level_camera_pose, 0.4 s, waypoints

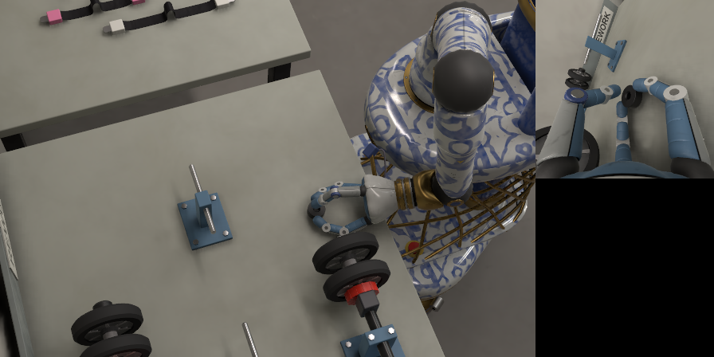R 142 1509 740, -96 26 -6, 26 97 1, 25, tips 0 -15 143, 23 8 145, -22 7 145. Base. Camera 1537, 3 88 47, 100 -3 0
R535877435404526494526597501025t500500500i500500500m500500500 B500500500

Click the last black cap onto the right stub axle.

R536875435405530494530595502011t500501499i487497495m513498496
